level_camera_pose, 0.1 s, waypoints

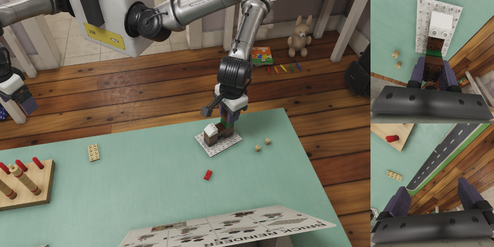R -521 610 590, 0 100 0, -85 0 52, 94. L 103 699 590, 0 100 1, -52 -1 86, 30. Base. Camera 805, -4 78 62, 100 5 0
R370653397500600500415500552094 L526675397500600501448499586030 B500500500

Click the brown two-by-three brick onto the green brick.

R370652397 L526676397500600501449500586000 B500500499
